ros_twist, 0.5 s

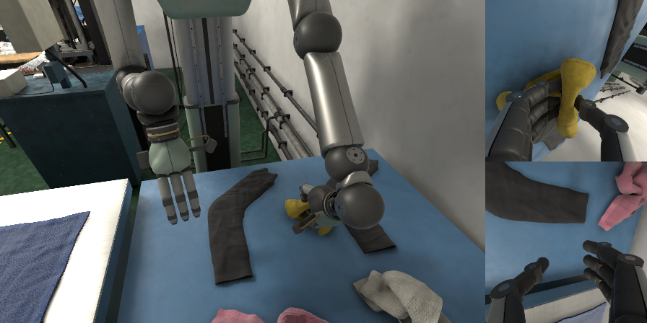R 525 -126 982, 37 6 -93, 92 14 37, 50, tips 0 -35 145, 23 32 146, 0 33 147, -23 33 146. L 502 183 882, -68 2 -74, -70 -34 63, 16, tips 0 18 145, 23 -14 146, 0 -16 147, -23 -15 147. Base. Camera 898 -68 1378, -77 15 -62, 21 98 -2

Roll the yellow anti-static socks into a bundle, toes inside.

right_twist: {linear: {x: 0.000, y: 0.000, z: 0.000}, angular: {x: 0.00, y: 0.00, z: 0.00}}
right_gripper: {position: 0.050}
right_thumb: {thumb_x: 0.000, thumb_y: 0.000, thumb_z: 0.000}
right_index: {index_x: 0.000, index_y: 0.000, index_z: 0.000}
right_middle: {middle_x: 0.000, middle_y: 0.000, middle_z: 0.000}
right_ring: {ring_x: 0.000, ring_y: 0.000, ring_z: 0.000}
left_twist: {linear: {x: -0.001, y: 0.000, z: 0.001}, angular: {x: 0.00, y: 0.01, z: 0.00}}
left_gripper: {position: 0.001}
left_thumb: {thumb_x: 0.000, thumb_y: 0.000, thumb_z: 0.000}
left_index: {index_x: 0.000, index_y: 0.000, index_z: 0.000}
left_middle: {middle_x: 0.000, middle_y: 0.000, middle_z: 0.000}
left_ring: {ring_x: 0.000, ring_y: 0.000, ring_z: 0.000}
cmd_vel: {linear: {x: 0.000, y: 0.000}, angular: {z: 0.000}}
